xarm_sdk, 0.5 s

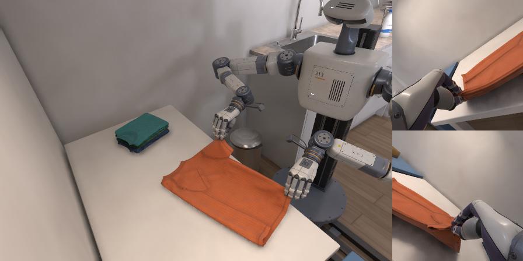R 553 -240 913, 55 3 -83, 83 4 55, 0, tips 15 39 125, 22 52 126, 4 49 126, -13 47 122, -27 49 109. L 581 94 844, 49 3 -87, -87 -5 -49, 0, tips 15 -38 125, 22 -51 126, 4 -49 126, -13 -47 121, -28 -49 109. Base. Camera 1179 300 1567, -54 -60 -59, -70 71 -8
right.set_servo_cartesian([553.1, -239.5, 913.3, 146.5, -0.1, 92.8])
right.set_gripper_position(0)
right.move_thumb(15.1, 38.7, 125.2)
right.move_index(21.7, 51.6, 126.0)
right.move_middle(4.4, 49.0, 126.4)
right.move_ring(-12.6, 47.1, 121.5)
right.move_little(-27.5, 48.6, 108.9)
left.set_servo_cartesian([581.4, 94.2, 843.8, -150.9, -0.1, -86.7])
left.set_gripper_position(0)
left.move_thumb(15.0, -37.7, 125.0)
left.move_index(21.7, -50.5, 125.8)
left.move_middle(4.2, -48.7, 125.9)
left.move_ring(-12.8, -46.7, 121.1)
left.move_little(-27.9, -49.1, 109.4)
base.move(0.0, 0.0, 0.0)

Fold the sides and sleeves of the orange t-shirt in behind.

right.set_servo_cartesian([608.6, -237.0, 933.4, 163.7, -0.3, 92.8])
right.move_thumb(17.0, 60.1, 116.7)
right.move_index(19.9, 38.7, 120.8)
right.move_middle(4.3, 42.8, 123.3)
right.move_ring(-12.6, 47.0, 121.5)
left.set_servo_cartesian([606.2, 95.8, 853.0, -172.0, 0.1, -86.9])
left.move_thumb(17.1, -58.0, 117.5)
left.move_index(19.8, -38.2, 120.8)
left.move_middle(4.6, -43.2, 123.1)
left.move_ring(-12.8, -46.6, 121.1)
left.move_little(-27.8, -49.1, 109.4)
